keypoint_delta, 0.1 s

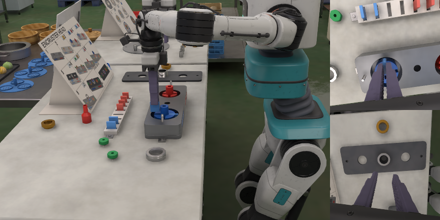R -37 460 1754, 0 100 0, 95 0 -31, 35. L -56 535 1289, 0 100 0, 10 0 99, 7. Base. Camera 633, -2 41 91, 100 4 0

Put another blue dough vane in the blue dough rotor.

R500500500500500500500500500 L501509499499501493500500506
